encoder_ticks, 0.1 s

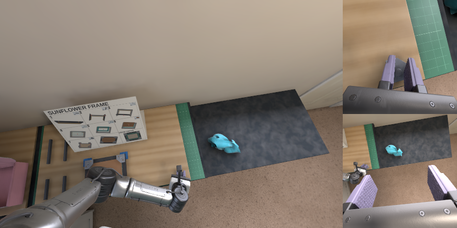R joints 62 120 -36 144 -69 65 12, 277 -401 674, 52 12 -85, 34 -94 8, 94. L joints 17 9 -100 83 -23 -77 -76, 233 -38 42, 62 -3 -79, -4 -100 0, 20. Torso joints 727. Base. Head 10 68. Camera 216 10 934, 36 6 -93, 17 -99 0
2758,3418,1640,3681,1266,2790,2181,94,2241,2156,912,2997,1783,1168,1180,20,727,0,0,2048,2161,2827

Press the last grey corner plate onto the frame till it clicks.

2758,3418,1640,3681,1266,2790,2181,94,2241,2156,912,2997,1783,1168,1179,6,727,0,0,2048,2159,2826
